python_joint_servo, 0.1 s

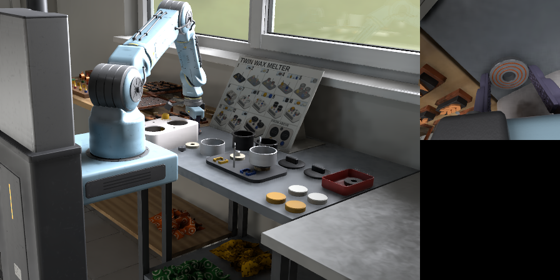R joints -31 62 5 79 -18 45 47, 567 338 15, 0 0 -100, -35 -94 0, 53. Torso joints 510. Base. Camera -598 -1191 556, 61 74 -29, 78 -63 2
arm.servo_j([-0.539, 1.088, 0.084, 1.381, -0.318, 0.785, 0.823])
arm.gripper.move(0.053)
torso.move(0.510)
base.move(0.000, 0.000, 0.000)

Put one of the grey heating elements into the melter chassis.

arm.gripper.move(0.043)
